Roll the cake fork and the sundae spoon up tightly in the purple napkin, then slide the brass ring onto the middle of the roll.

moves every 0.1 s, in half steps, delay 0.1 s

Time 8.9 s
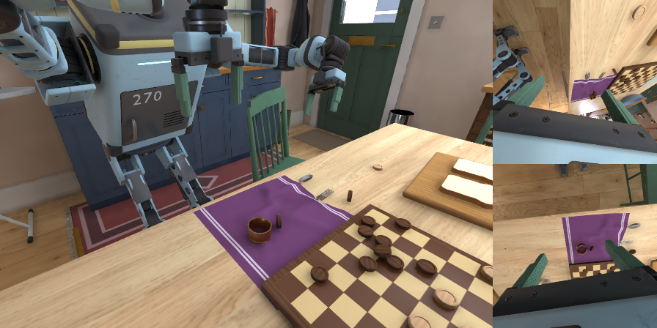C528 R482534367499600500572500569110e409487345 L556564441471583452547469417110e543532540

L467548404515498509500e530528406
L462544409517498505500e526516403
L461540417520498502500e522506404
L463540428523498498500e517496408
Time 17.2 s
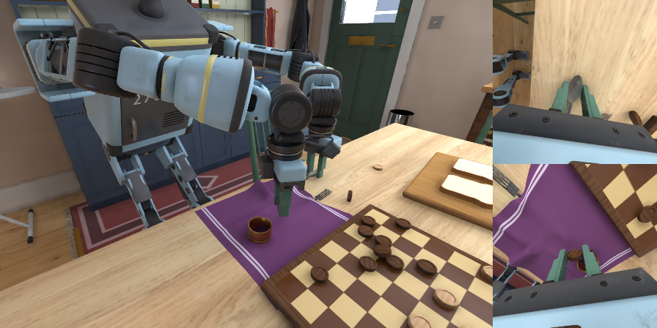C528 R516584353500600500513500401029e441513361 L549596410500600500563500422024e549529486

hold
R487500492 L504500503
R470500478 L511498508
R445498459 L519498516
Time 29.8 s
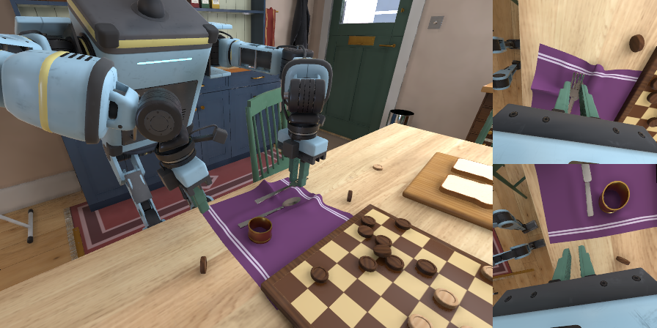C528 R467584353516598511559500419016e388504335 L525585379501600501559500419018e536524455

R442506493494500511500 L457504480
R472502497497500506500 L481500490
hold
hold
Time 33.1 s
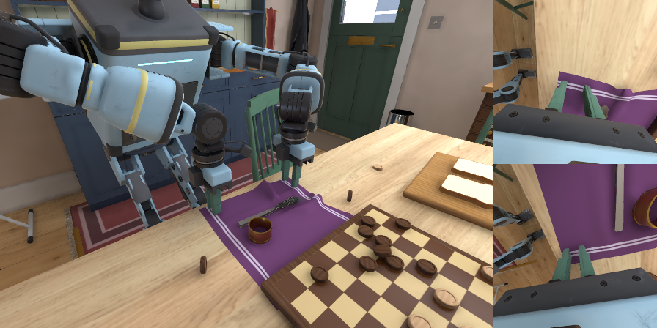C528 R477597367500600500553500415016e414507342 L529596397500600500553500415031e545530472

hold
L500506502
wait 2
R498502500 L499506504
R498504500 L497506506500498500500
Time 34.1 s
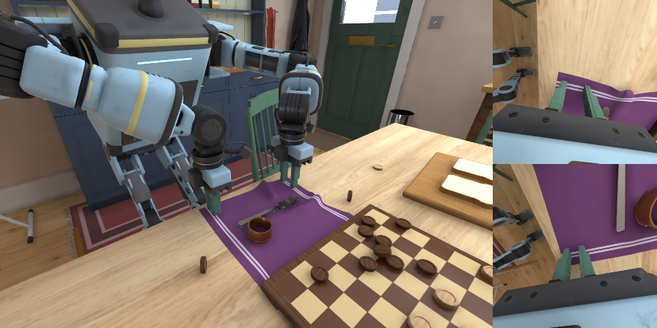C528 R477597367500600500555500417016e414507341 L527596399500600500556500417031e545530473

R489506492500494502500 L491504515502494500500
R489506492500494502500 L493504513
R491506494500496500500 L496504509500496500500
R493506495500496500500 L497504507
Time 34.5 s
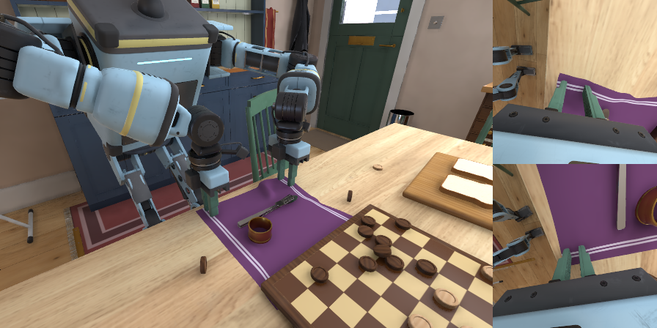C528 R475597366500600500558500419016e412507341 L526596401500600499558499419031e546530475

R494506497
hold
hold
hold
R496492499 L500492502
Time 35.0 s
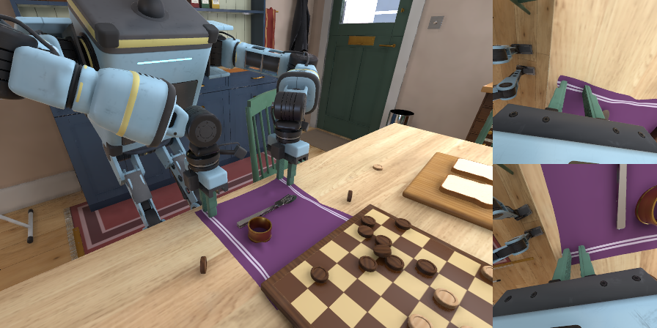C528 R475597366500600500559500419016e412507340 L526596401500600500559500419031e546530475

R493474495 L500478500502500500503
R491450484501500494500 L498456489500500502500
R483436470504500489500 L489444473497500504507
R471444446508500479500e405478476 L475456436492500509500
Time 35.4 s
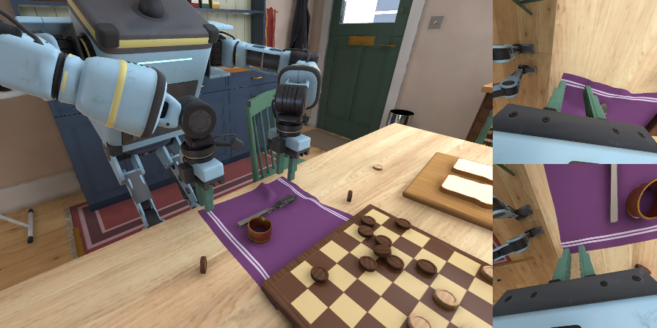C528 R472587361506600502559498420016e404503338 L524587398498600498559500419041e546527474

R463458426512498470500e375494475 L461478401489500514509
R460470419513498466500 L457492384488500518500e455506416
R463472424510498467500 L455492382486500518508e446506417
R474476444506498477500 L455488382485500517500
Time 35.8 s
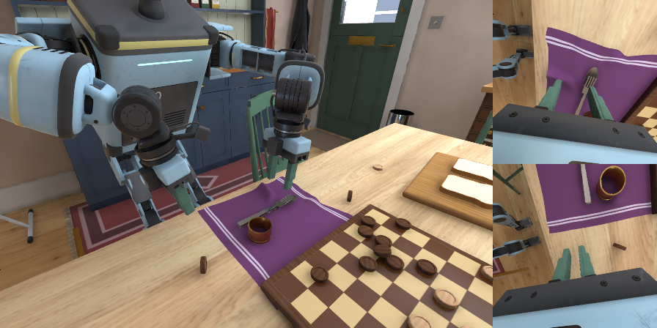C528 R465580347527596510559491420016e378503334 L516584376487599491559500419058e537527457

R482490468505500487500 L456496386486500518506
R493494484503500493500 L461494395487500516500
L466494410490500512500
L478496435492500509500
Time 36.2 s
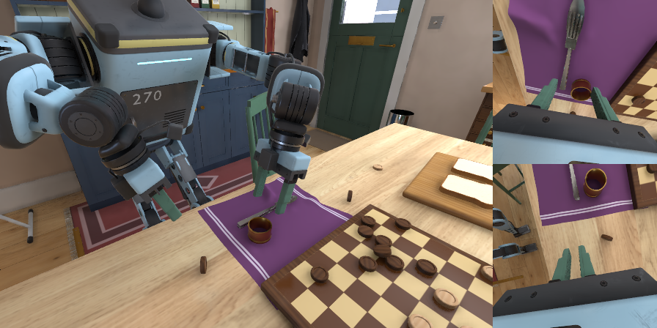C528 R462579342534593513559490420016e370505334 L508583354475595483558501419064e521529441

L485496459493500505500
L495500481
L499500494498500500503
hold
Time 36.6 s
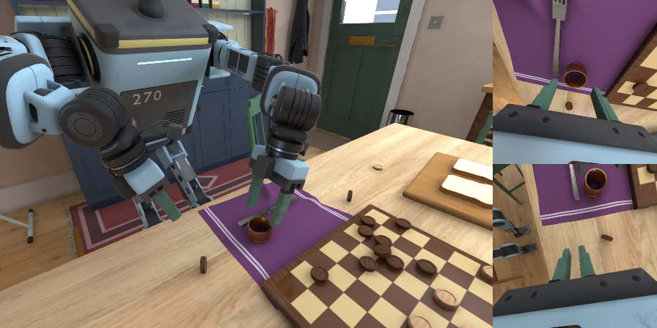C528 R462579342534593512559490420016e370505334 L506583349473594480558500419067e516529436

hold
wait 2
L496516499
L492532499500500500494
L491542496
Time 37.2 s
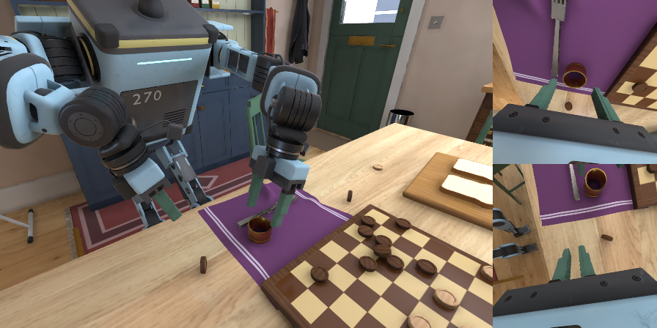C528 R462579342534593512559490420016e371505334 L505585349473594480558500419066e515530436

L493540497
L494532497
L498520498
hold
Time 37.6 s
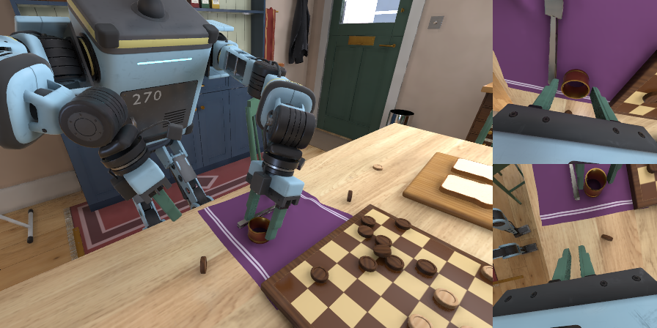C528 R462579342534593512559490420016e371505334 L504593348473594480558500419061e512533435

L500502500
L500500500500500500494
hold
L500500500500500500495
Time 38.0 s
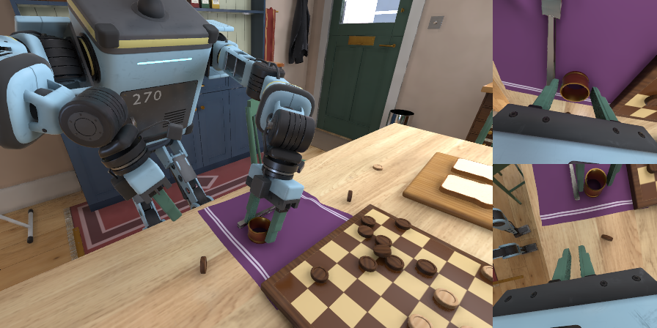C528 R462579342534593512559490420016e371505334 L504593348473594480559500419055e512534435

hold
L500500500500500500494
hold
hold
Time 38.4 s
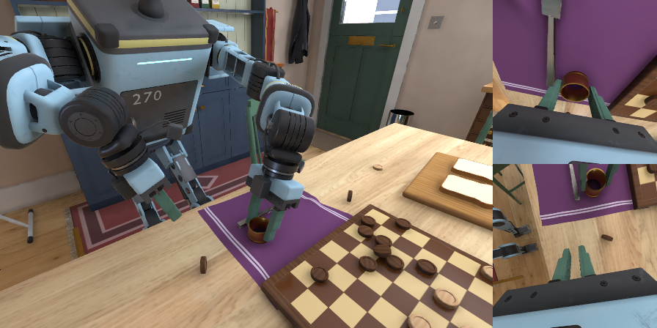C528 R462579342534593512559490420016e371505334 L504593348473594480558500419050e512534435

hold
L500498500500500500494
L500490500
L502480500
L502466502
L504456503
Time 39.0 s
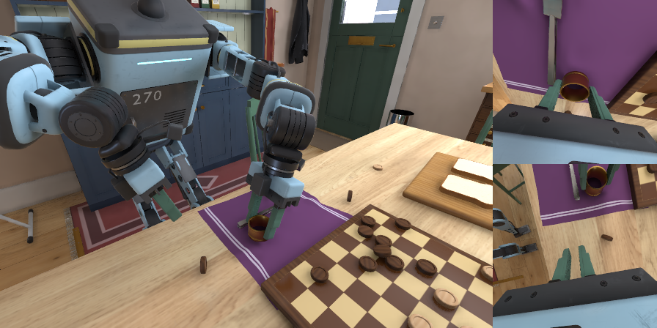C528 R462579342534593512559490420016e371505334 L504590348473594480558500419050e514532436

L504460503
L502472502
L498486502
hold
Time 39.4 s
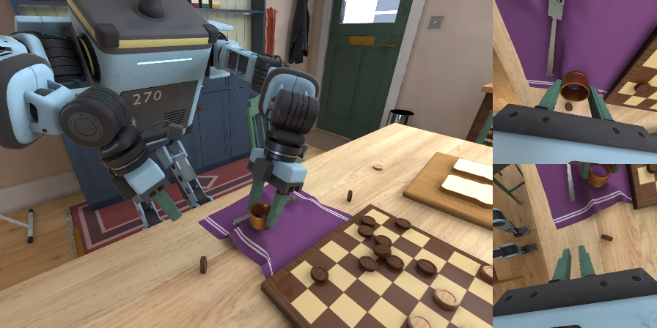C528 R462579342534593512559490420016e371505334 L505583348473594480558500419050e515529436

L500498502
hold
hold
R500498500
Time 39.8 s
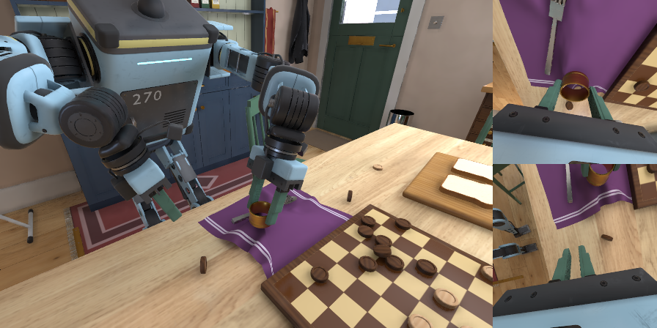C528 R462579342534593512559490420016e371505334 L505583348473594480558500419050e516529436

hold
R502500500
R510506510502498498500
R522514522507496497500
R539526542515494497500
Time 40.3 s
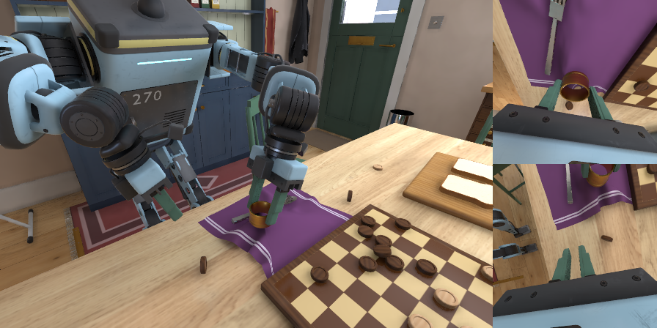C528 R464580344534593514559490420016e373506334 L505583348473594480558500419050e516529436

R556536559520490493500
R564548569522488492500
R560552562520490492500
R537552540513494494500
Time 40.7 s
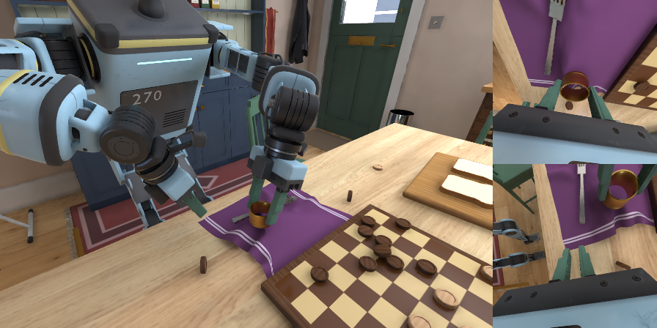C528 R477590358537588531565499424016e385515333 L505583348473594480558500419050e516529436

R514544515
R502530502
R500514500
R497506504500502500500 L500502500
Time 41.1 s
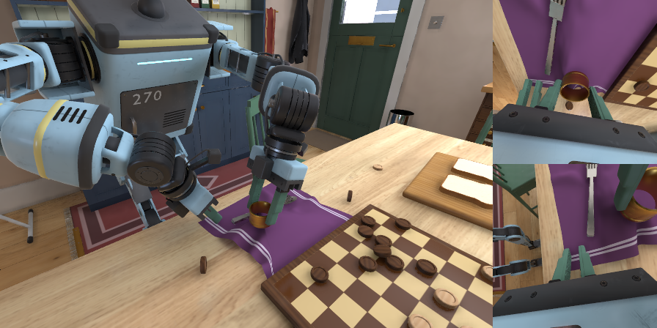C528 R479596360537587533566500425016e388520334 L505583348473594480558500419050e516529436

R495502507 L500506500
R492502513500504500500 L498510500
R488502518500506500500e494488499 L500514500
R486502520500506500500e494486499 L500518500
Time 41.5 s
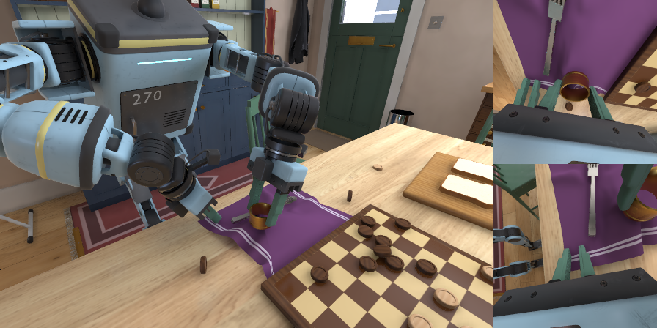C528 R478596362539586532564500423016e387518333 L505585348473594480558500419050e515530436

R486502520500506500500 L500520500
R488502520500506500500 L500522500
R488502520500506502500 L500522500
R491502515500504502500 L500520500
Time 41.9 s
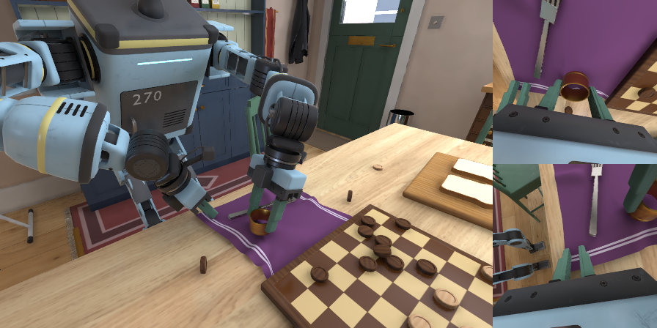C528 R475596366540586530560500420016e386516333 L505590348473594480559500419050e514532436

R492502509500504500500 L500512500
R495502505 L500506500
hold
hold
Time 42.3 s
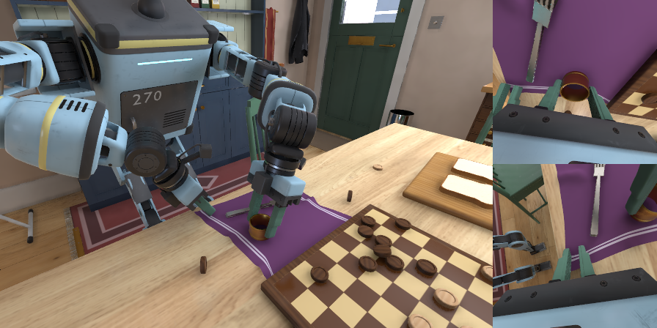C528 R475596367541586529559500419016e385516333 L505591348473594480558500419050e514533436

hold
hold
R498486498
R501472492
R525468466505500493500
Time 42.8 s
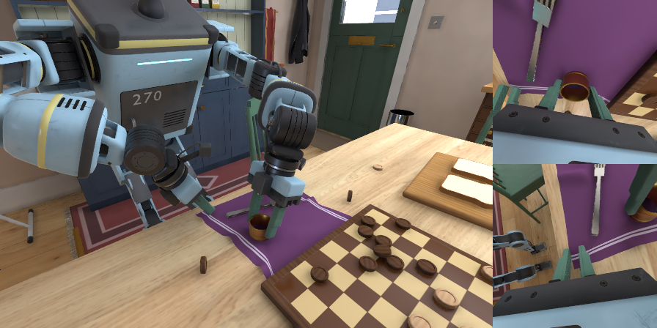C528 R475593366541586530559500419016e384515333 L505591348473594480558500419050e514533436

R548476442513500484500
R563488424516500479500
R565500425517500477500
R546522452511500484500
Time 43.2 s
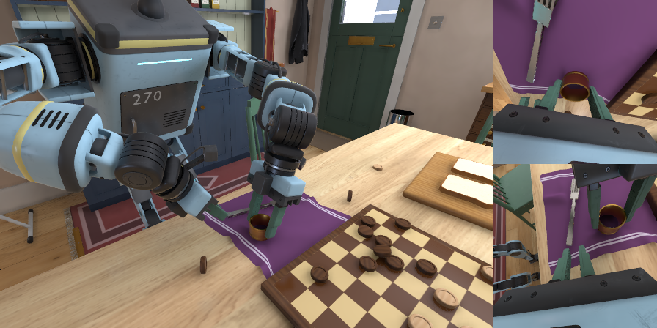C528 R487591352552576538559500419016e385524334 L505591348473594480559500419050e514533436

R522536482
R506530499
R502516500
R500508498 L504498503
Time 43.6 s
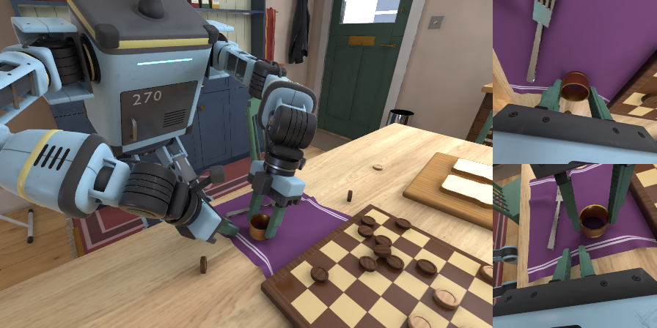C528 R489596350554574540559500419016e388530335 L505591348473594480558500419050e514533436

R496506497 L507498503
R491506494 L512496502
R487506492e494494499 L514492503
R485506491 L515490505
